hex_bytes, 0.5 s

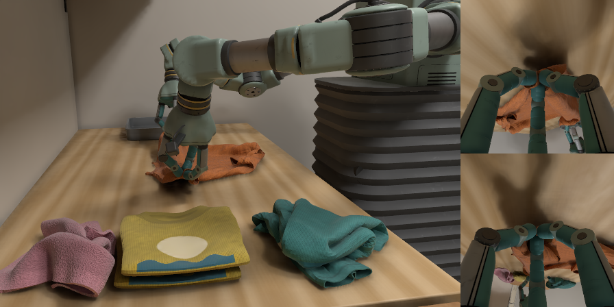R -162 239 1188, -1 91 -42, 97 -10 -23, 2, tips 0 -10 144, 8 4 143, -8 4 143. L -91 241 818, -16 91 38, -96 -5 -28, 2, tips 0 10 144, 8 -4 143, -8 -3 143. Base. Camera 289, 0 24 97, 100 0 0

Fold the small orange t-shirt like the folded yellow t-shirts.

84D7BE89A815832819E5A80080080080080080080080080085D82489080883F80CFFF800800800800800800800800800800800800
